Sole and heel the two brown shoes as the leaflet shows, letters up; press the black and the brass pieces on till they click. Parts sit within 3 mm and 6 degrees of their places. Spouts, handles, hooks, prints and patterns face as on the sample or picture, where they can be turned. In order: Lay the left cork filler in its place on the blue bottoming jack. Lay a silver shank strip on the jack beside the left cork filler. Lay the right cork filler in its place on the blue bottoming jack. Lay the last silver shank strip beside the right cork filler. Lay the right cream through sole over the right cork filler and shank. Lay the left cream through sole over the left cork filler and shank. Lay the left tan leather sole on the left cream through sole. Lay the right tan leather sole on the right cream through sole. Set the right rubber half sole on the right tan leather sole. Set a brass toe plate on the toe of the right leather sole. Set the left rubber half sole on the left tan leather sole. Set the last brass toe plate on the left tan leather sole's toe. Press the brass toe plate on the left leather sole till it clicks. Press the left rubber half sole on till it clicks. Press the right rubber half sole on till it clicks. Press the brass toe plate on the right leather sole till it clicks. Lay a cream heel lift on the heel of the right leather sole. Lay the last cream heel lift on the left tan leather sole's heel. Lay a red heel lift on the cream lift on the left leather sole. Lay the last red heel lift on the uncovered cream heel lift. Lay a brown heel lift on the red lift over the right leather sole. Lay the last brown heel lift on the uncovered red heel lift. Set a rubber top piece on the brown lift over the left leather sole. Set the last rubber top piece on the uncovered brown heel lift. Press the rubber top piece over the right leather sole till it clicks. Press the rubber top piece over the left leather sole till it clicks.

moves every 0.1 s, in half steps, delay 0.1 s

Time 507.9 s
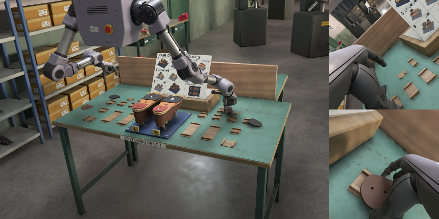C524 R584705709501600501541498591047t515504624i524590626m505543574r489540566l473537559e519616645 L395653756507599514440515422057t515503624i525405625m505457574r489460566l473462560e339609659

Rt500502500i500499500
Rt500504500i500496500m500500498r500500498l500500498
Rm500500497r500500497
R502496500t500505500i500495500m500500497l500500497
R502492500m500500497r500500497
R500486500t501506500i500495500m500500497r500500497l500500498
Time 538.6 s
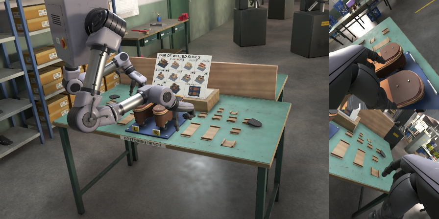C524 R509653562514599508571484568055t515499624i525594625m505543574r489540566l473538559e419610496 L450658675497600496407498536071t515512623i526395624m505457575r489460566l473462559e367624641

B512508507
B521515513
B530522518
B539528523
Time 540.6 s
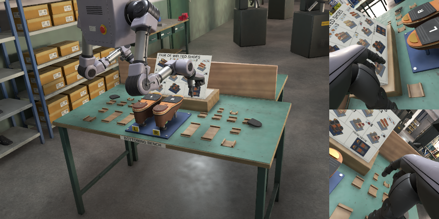C524 R531653664511599512551484585055t515499624i525594625m505543574r489540566l473538559e460610577 L444658758498600496401498511071t515512623i526395625m505457575r489460566l473462559e372624703

hold
hold
L487506511500496500500t500492501i499503501
L473516525500490500500t500489501i499507501
L456524540500482500500t500487501i499510501
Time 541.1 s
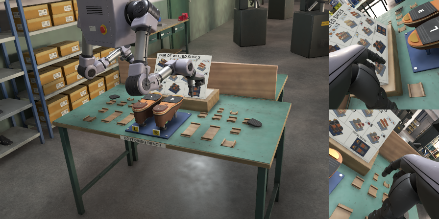C524 R531652664511599512551484585055t515499624i525594625m505543574r489540566l473538559e460609577 L442659760498600496400498508066t515508624i526397625m505457575r489460566l473462559e368623706

L444530550502478498500t500488500i499510500
L431538559502474498500t500494500i499510499
L423542567502472498500t500497500i500501500
L421544573502470498500t500489500i499509500m500500498r500500499l500500499
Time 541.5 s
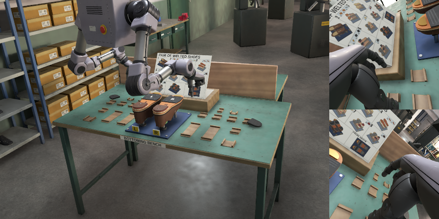C524 R531653664511599512551484585055t515499624i525594625m505543574r489540566l473538559e461609577 L432665769499600496400499494048t515495624i525409626m505457575r489460566l473462559e354617713

L421544571502470500500t500498500i500503500m500500499r500501500l500500501
L419546571502468500500
L421544571504468498500m500500501r500500501l500500501
L421546573504468500500
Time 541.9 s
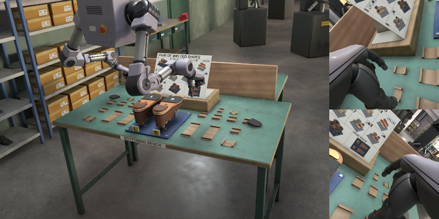C524 R530653664511599512551484585055t515499624i525594625m505543574r489540566l473538559e460609577 L412676787501600497405500469042t515492624i524414626m505457573r489461566l473463560e338604723

L421546571502470500500
L423544571502470500500
L421542571504470500500
L429540565504472500500
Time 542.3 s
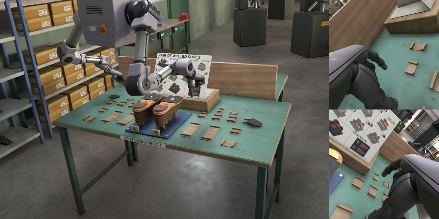C524 R531653664511599512551484585055t515499624i525594625m505543574r489540566l473538559e460609577 L397684800502600498413500450043t515493624i524413625m505457574r489460566l473463560e338602727

L440536553502476502500t500502500i500499500
L456526540502482502500t500505500i500495500
L469518529502488500500t500506500
L483512515502494500500
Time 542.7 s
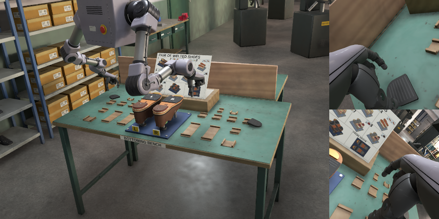C524 R531653664511599512551484585055t515499624i525594625m505543574r489540566l473538559e460609577 L384691812502600500424501436046t515495624i524412626m505457574r489460566l473463560e341603732

L494504506i500498500
Li500499500
hold
hold
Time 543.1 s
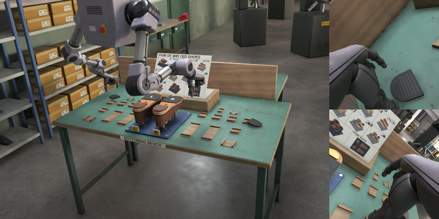C524 R531653664511599512551484585055t515499624i525594625m505543574r489540566l473538559e460610577 L382693814502600501425502433052t515499624i525408626m505457574r489460566l473463560e342603733

hold
L502502498
hold
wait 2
L502510496
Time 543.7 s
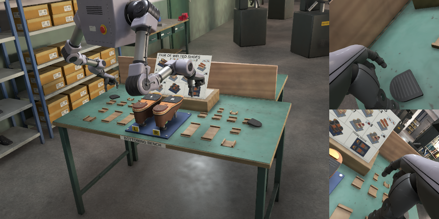C524 R531653664511599512551484585055t515499624i525594625m505543574r489540566l473538559e460610577 L382693814502600501425502434052t515499624i525408626m505457574r489460566l473463560e342603733

L506522492
L510536490
L510542490
L508544490
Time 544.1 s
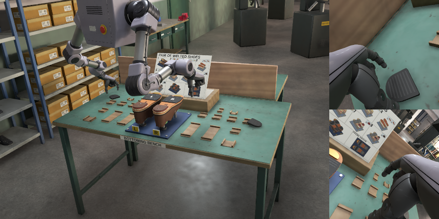C524 R530653664511599512551484585055t515499624i525594625m505543574r489540566l473538559e460610577 L383697813502600501425502434052t515499624i525408626m505457574r489460566l473463560e345606732

L506540494
L504532498
L500522500
L498512500
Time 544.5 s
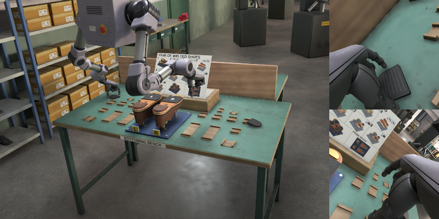C524 R531652664511599512551484585055t515499624i525594625m505543574r489540566l473538559e460610577 L385706812502600501425502434052t515499624i525408626m505457574r489460566l473463560e352610733

hold
hold
Lt500497500i500502500
Lt499494500i499505500
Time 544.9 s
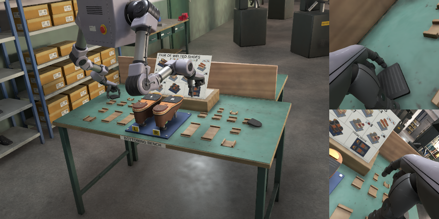C524 R531653664511599512551484585055t515499624i525594625m505543574r489540566l473538559e460609577 L384707812501600500425501433052t516500624i525408626m505457574r489460566l473463560e354610733

hold
Lt499493500i499505500
Li499506500
Lt500493500
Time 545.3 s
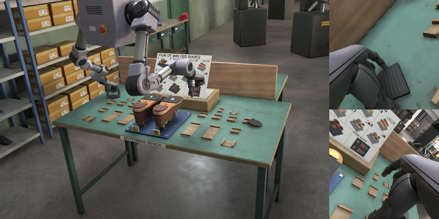C524 R530653664511599512551484585055t515499624i525594625m505543574r489540566l473538559e460610577 L384707812501600500425501433047t515497624i524414626m505457574r489460566l473463560e354610733

Lt500493500i499505500
Li500501500
Lt500496501i500503500
Lt500493501i499507500m500500498r500500497l500500498
L502502498m500500497
L502500498m500500497r500500497l500500497
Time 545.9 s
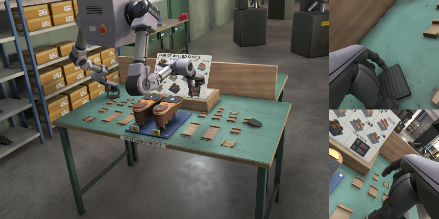C524 R530653664511599512551484585055t515499624i525594625m505543574r489540566l473538559e460610577 L384707812501600500425501434044t515496624i524417626m505457573r489460564l473462559e354610733

L500496498i500504500m500500497r500500497
L500490500m500500497r500500497l500500498
L500484500t502493500i500505500m500500497r500500497l500500498
L500478500
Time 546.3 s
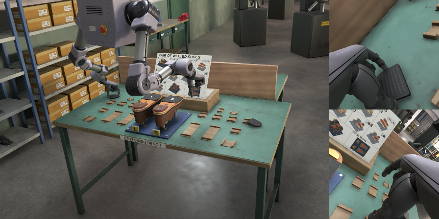C524 R531653664511599512551484585055t515499624i525594625m505543574r489540566l473538559e460610577 L384706812501600501425501434043t514495624i524416626m505457569r489460561l473462556e353610733

L500474500m500500498r500499498l500499498
L500472500
L500472500
L500476500
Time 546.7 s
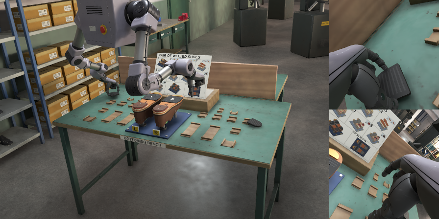C524 R531652664511599512551484585055t515499624i525594625m505543574r489540566l473538559e460610577 L384700812501600501425502434043t515494624i524416626m505456567r488459559l473462554e348608731

L500482500
L502490500
L500496500
hold
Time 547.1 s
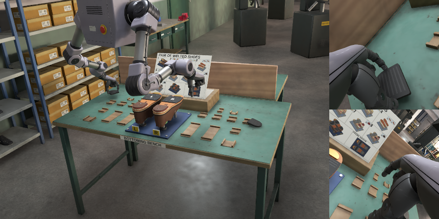C524 R530653664511599512551484585055t515499624i525594625m505543574r489540566l473538559e460609577 L384697811501600501425502434043t515494624i524416626m505457567r488459559l473462554e345606730

Lt500494500m500499499l500499499
hold
hold
hold
L498500502
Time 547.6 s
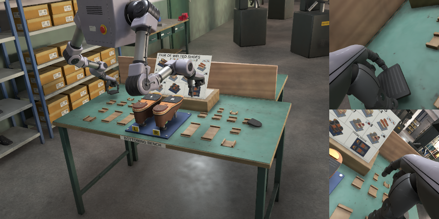C524 R531653664511599512551484585055t515499624i525594625m505543574r489540566l473538559e460610577 L384697811502600501425502434043t515494624i524416626m505456566r488459559l472461553e345606730

hold
hold
hold
L502482500
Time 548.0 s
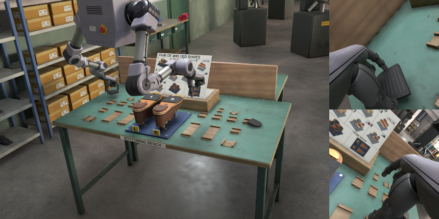C524 R531653664511599512551484585055t515499624i525594625m505543574r489540566l473538559e460610577 L384697812502600501425502434043t515494624i524416626m505456566r488459559l472461553e345606731

L502464498500498500500
L501452484500484502500
L505448466498470502500
L514452453498458500500
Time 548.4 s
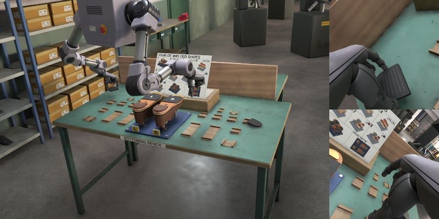C524 R530653664511599512551484585055t515499624i525594625m505543574r489540566l473538559e460609577 L385689810500600501431501428043t515494624i524416626m505456566r488459559l472461553e339603728

L516456451500452500500
L518456445502448500500
L519454441502442500500
L519454439500440500500
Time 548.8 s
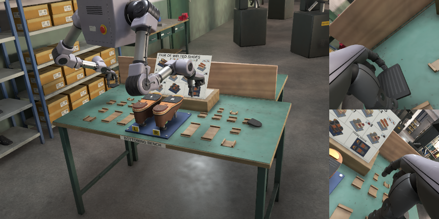C524 R530653664511599512551484585055t515499624i525594625m505543574r489540566l473538559e460610577 L388679798500600501461501408043t515494624i524416626m505456566r488459559l472461553e333602716

L519450439500440500500
L517450439500440500500
L517450437500438500500
L517456441500442500500
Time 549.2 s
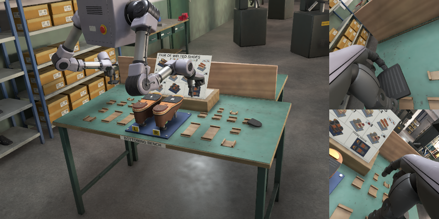C524 R530653664511599512551484585055t515499624i525594625m505543574r489540566l473538559e460610577 L392668785500600501505501400043t515494624i524416626m505456566r488459559l472461553e336607702

L516462449498450502500
L512470460498462502500
L509476468498470502500
L505486480498480500500
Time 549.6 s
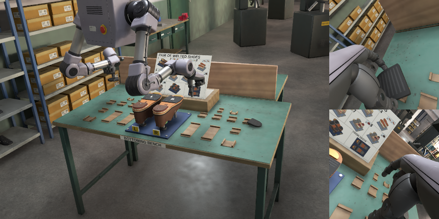C524 R531652664511599512551484585055t515499624i525594625m505543574r489540566l473538559e460610577 L395660775500600502538501407043t515494624i524416626m505456566r488459559l472461553e351615689

L504496492
hold
L500500500
hold
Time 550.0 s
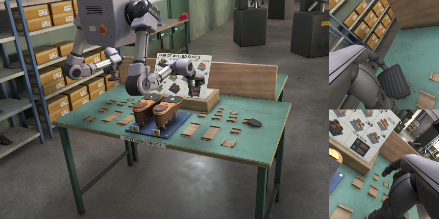C524 R530653664511599512551484585055t515499624i525594625m505543574r489540566l473538559e460610577 L395659773500600501543501410043t515494624i524416626m505456566r488459559l472461553e356617686

B500498502
B499492506
B499484513
B500476519
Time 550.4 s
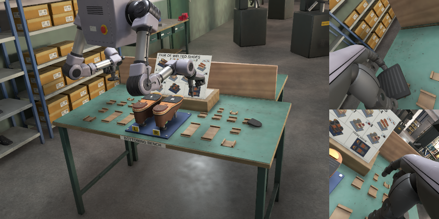C524 R532653664511599512550484585055t515499624i525594625m505543574r489540566l473538559e462610576 L395659772500600501544501410043t515494624i524416626m505456566r488459559l472461553e356617684

B500468526
B500460532
B501455536
B501449541
